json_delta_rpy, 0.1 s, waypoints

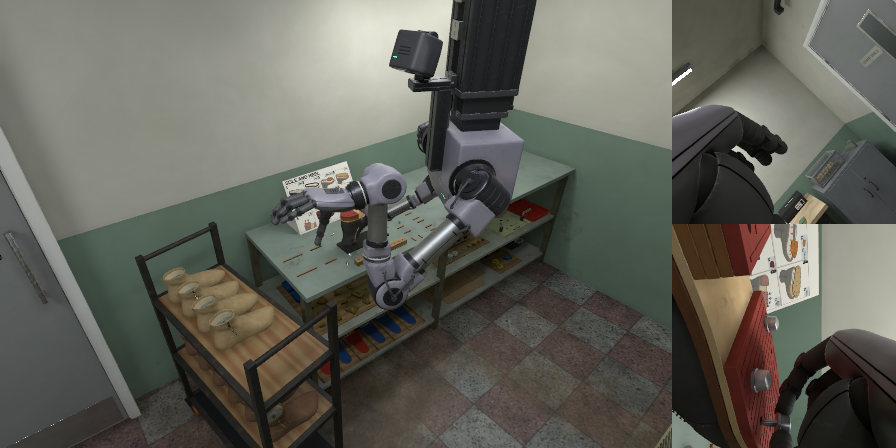R 155 -631 201, -63 -43 -64, 39 -90 22, 4, tips 16 32 109, 22 56 110, 5 44 68, -12 41 60, -27 39 54. L 514 339 734, 63 20 -75, -77 -1 -64, 96, tips 15 12 123, 26 -105 124, 5 -106 125, -16 -106 122, -40 -102 103. Base. Camera 470 1112 1232, -5 -84 -54, -100 8 -3

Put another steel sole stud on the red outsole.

{"right": {"position": {"x": 0.0, "y": 0.0, "z": 4.0}, "rotation": {"roll": 0.2, "pitch": 0.0, "yaw": -0.1}, "grip": 0.00, "thumb": {"thumb_x": 0.7, "thumb_y": 3.3, "thumb_z": -1.2}, "index": {"index_x": 0.0, "index_y": -3.2, "index_z": -1.7}, "middle": {"middle_x": 0.0, "middle_y": 0.0, "middle_z": -1.8}, "ring": {"ring_x": -0.1, "ring_y": 0.0, "ring_z": 0.1}, "little": {"little_x": -0.2, "little_y": -0.1, "little_z": 0.1}}, "left": {"position": {"x": 0.1, "y": -0.1, "z": -0.3}, "rotation": {"roll": -0.1, "pitch": 0.2, "yaw": 0.0}}, "base": {"forward": 0.4, "left": -0.2, "turn_left": 0.0}}
